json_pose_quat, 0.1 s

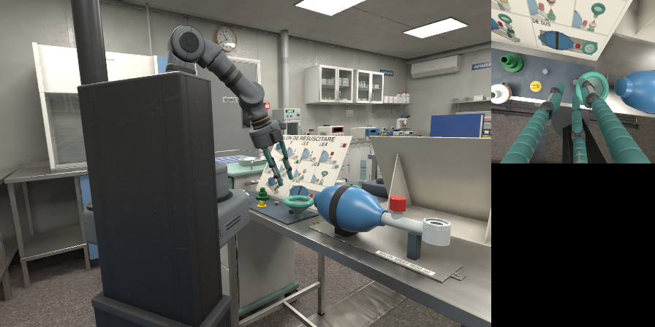R 407 -103 1012, 29 -25 -92, 29 -90 33, 36. Base. Camera -453 -357 1199, 90 41 -15, 41 -91 -4
{"arm": {"position": [0.407, -0.103, 1.012], "rotation": [0.150, 0.966, 0.171, 0.125], "gripper": 0.036}, "base": [0.000, 0.000, 0.000]}

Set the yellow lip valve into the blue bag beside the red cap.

{"arm": {"position": [0.423, -0.069, 0.998], "rotation": [0.110, 0.960, 0.237, 0.097]}}
